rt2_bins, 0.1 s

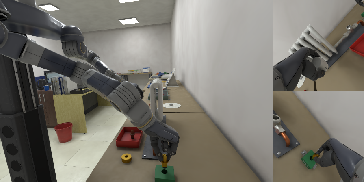R 582 -148 82, 0 0 -100, 94 34 0, 1, tips 15 36 124, 16 59 126, 7 44 64, -10 41 57, -22 41 51. L 411 303 150, 33 9 -94, -93 19 -31, 40, tips 17 -19 125, 23 -74 126, 6 -73 125, -10 -43 56, -22 -42 51. Base. Camera 588 -560 375, -19 96 -19, 98 19 -6

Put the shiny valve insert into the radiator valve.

0 127 136 136 127 128 130 255 128 128 128 128 128 128 128 128 128 128 128 128 128 128 128 128 128 128 128 128 128 188 128 128 128 128 128 128 128 128 128 128 128 128 128 128 128 128 128 128
